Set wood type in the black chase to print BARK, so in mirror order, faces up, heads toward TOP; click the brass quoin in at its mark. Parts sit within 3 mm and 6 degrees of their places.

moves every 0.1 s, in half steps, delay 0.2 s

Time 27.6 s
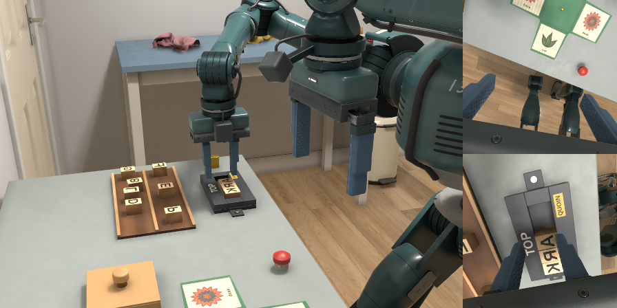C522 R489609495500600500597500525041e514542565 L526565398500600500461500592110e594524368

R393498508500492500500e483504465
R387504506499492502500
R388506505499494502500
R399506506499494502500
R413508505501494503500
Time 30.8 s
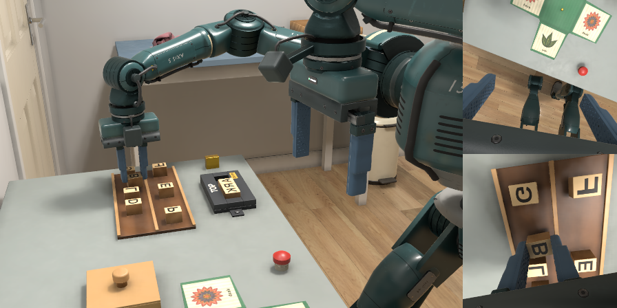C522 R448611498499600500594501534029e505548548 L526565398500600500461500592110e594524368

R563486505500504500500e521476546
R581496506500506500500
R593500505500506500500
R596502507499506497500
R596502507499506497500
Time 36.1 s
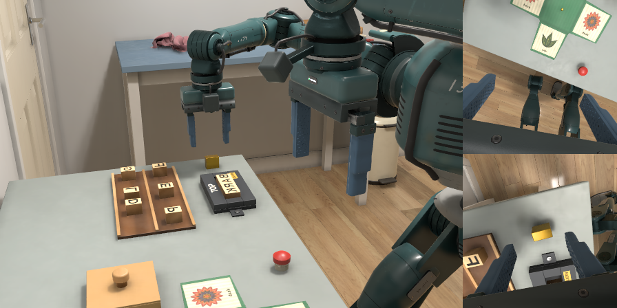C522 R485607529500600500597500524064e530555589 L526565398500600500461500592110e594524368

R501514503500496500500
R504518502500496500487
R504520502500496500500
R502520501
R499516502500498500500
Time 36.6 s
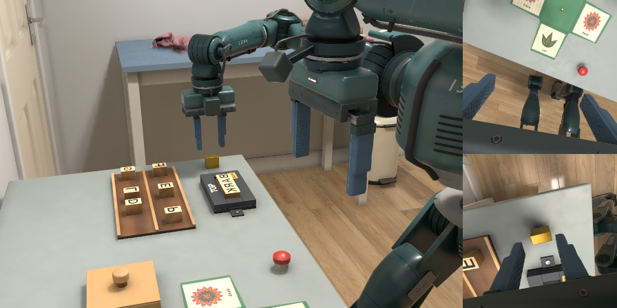C522 R485610529500600500596500526040e530556590 L526565398500600500461500592110e594524368

R499514502
R500518500
R500524500
R500520500
R500514500e499514502
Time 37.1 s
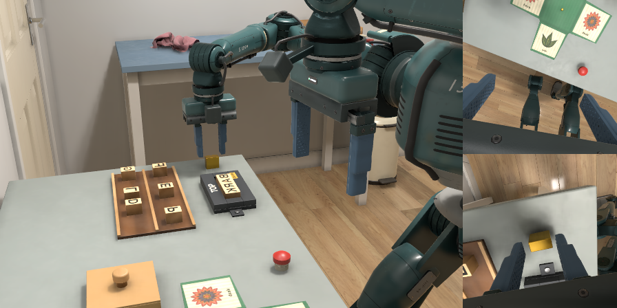C522 R485615530500600500596500528040e530558590 L526565398500600500461500592110e594524368

hold
hold
hold
R500500500500500500476
hold
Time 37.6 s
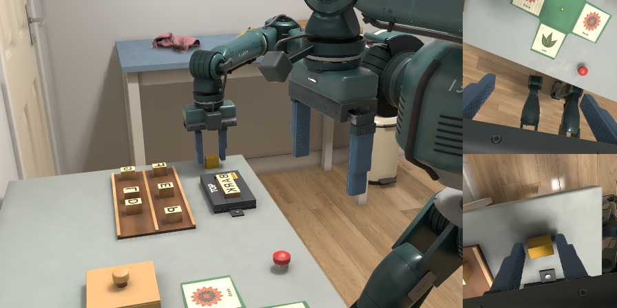C522 R485617530500600500596500528040e530560590 L526565398500600500461500592110e594524368

hold
hold
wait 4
R500490500
R501476498
R501462498
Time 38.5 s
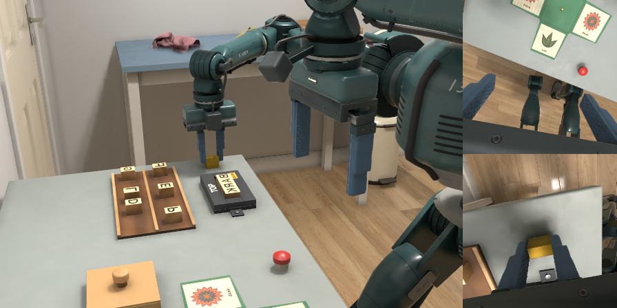C522 R485617530500600500596500528029e530560590 L526565398500600500461500592110e594524368

R501456494
R505460478
R509470462500502500500
R516486442500504500500
R519498428500504500500e466468458
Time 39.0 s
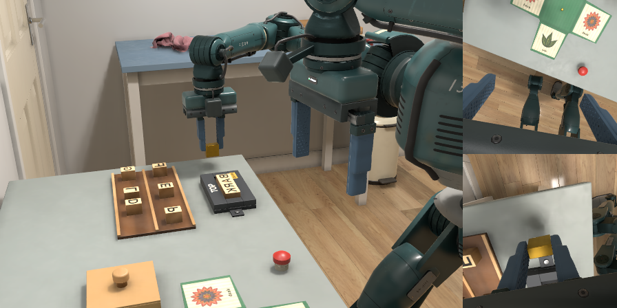C522 R486609528500600500596500528029e529557589 L526565398500600500461500592110e594524368

R519506424500504500500
R517508432
R513508452
R509506471
R503502486
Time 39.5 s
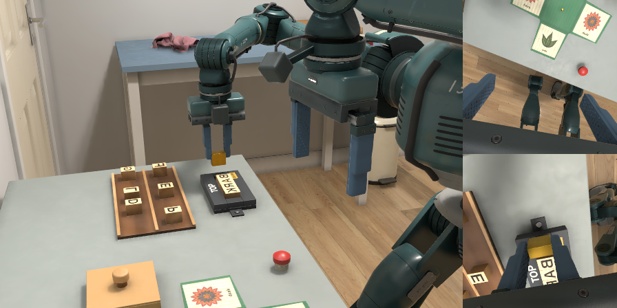C522 R491608509500600500597500525029e519550578 L526565398500600500461500592110e594524368

R500500496500502500500
hold
hold
hold
hold
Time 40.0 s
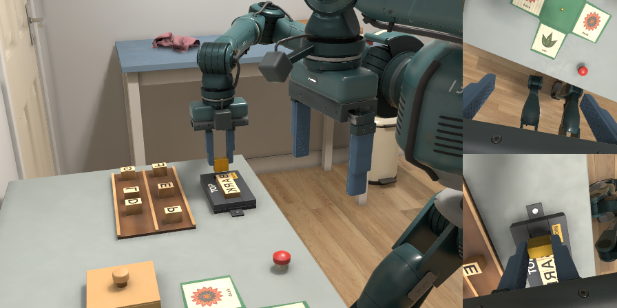C522 R491609506500600500597500524029e518549576 L526565398500600500461500592110e594524368

R500502500
R500506500
R502510501
R501512498
R502512496
R502512496
R501510498
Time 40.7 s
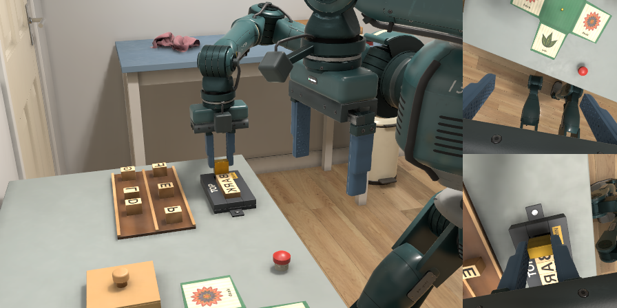C522 R491611506500600500597500524029e518550576 L526565398500600500461500592110e594524368

R500510500
R500512500
R500512500
R500512500
R500508500
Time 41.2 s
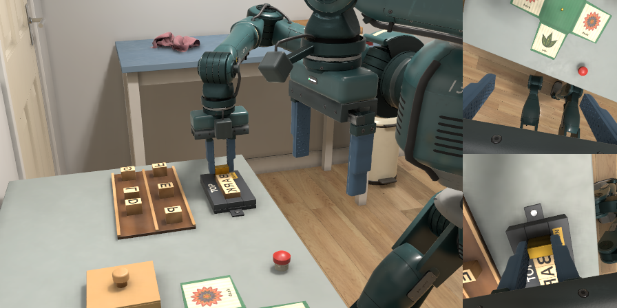C522 R491614506500600500597500524029e517551576 L526565398500600500461500592110e594524368

R500504500
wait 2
R500506500
R500510500
R500516500
R500520500
R500522500
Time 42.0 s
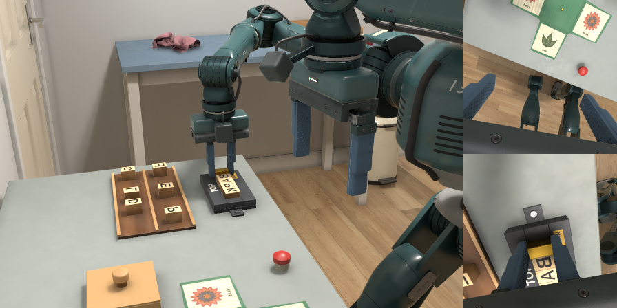C522 R491615506499600500597501524029e517552576 L526565398500600500461500592110e594524368

R500524500
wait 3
R500514500
R500506500
R500502500
R500498500
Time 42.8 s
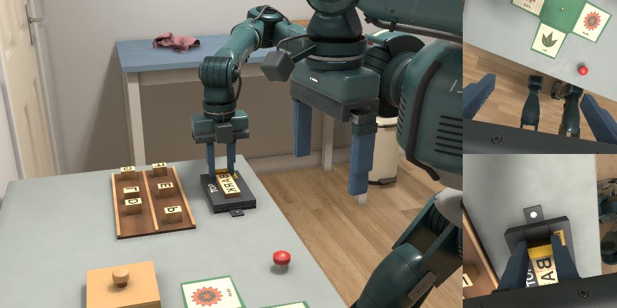C522 R491615506499600500597501524029e517552576 L526565398500600500461500592110e594524368

hold
hold
hold
R500498500501500498516
hold
hold
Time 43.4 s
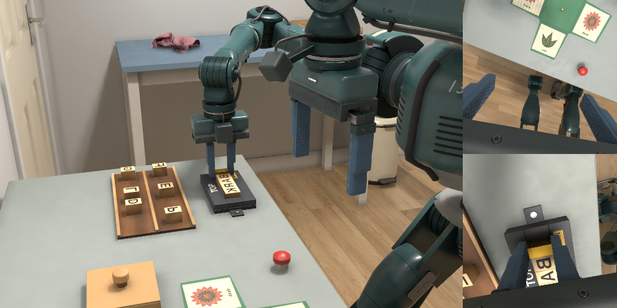C522 R491615506499600500597501524029e518552576 L526565398500600500461500592110e594524368

hold
R500500500
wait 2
R500486500500500500540e501492498
R500470500500500500540e504484500
R503450499499500502540e508480502
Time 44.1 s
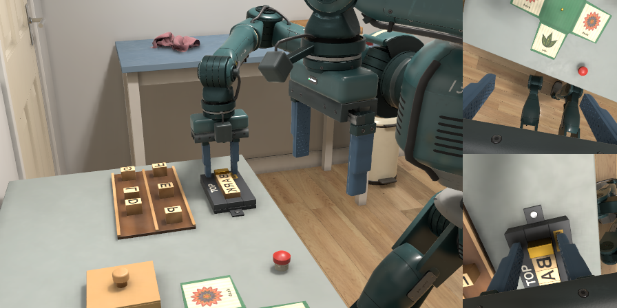C522 R491615506500600500597500524045e517552576 L526565398500600500461500592110e594524368

R504436500
R506428501500500500500
R510430503
R512444502
R512460502
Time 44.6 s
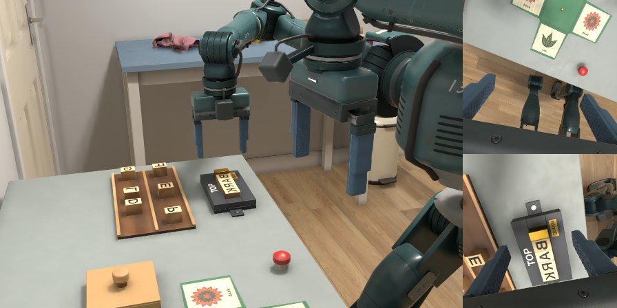C522 R493600506500600500597500524088e520546577 L526565398500600500461500592110e594524368

R510480503
hold
hold
R500502500
hold
